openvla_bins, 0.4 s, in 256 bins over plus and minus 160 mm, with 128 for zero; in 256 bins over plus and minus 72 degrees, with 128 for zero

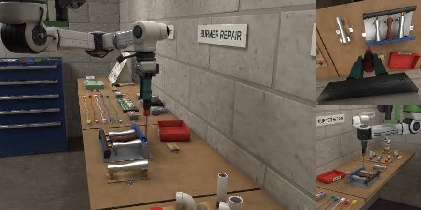R -45 -36 1159, -1 97 23, -30 -22 93, 31. Base. Camera 481, 1 -97 -23

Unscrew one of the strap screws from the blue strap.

127 128 130 127 217 149 1 128 128 128
